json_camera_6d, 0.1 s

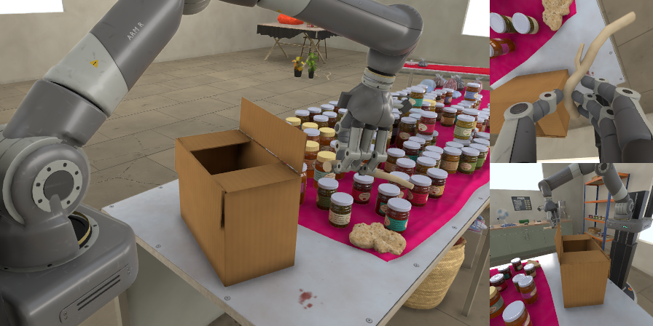R 226 -7 882, -20 85 49, 19 53 -83, 14, tips 0 -27 175, 30 25 178, 0 10 178, -30 24 178. Camera 687, 2 -91 -41
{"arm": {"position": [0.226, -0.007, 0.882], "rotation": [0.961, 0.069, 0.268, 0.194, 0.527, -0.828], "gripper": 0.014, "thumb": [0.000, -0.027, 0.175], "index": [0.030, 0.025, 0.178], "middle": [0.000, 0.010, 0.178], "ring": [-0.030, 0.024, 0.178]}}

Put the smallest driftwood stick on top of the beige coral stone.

{"arm": {"position": [0.261, 0.007, 0.919], "rotation": [0.983, 0.066, 0.169, 0.105, 0.553, -0.826], "gripper": 0.000, "thumb": [0.000, -0.004, 0.167], "index": [0.030, 0.013, 0.174], "middle": [0.000, -0.005, 0.171], "ring": [-0.030, 0.013, 0.174]}}
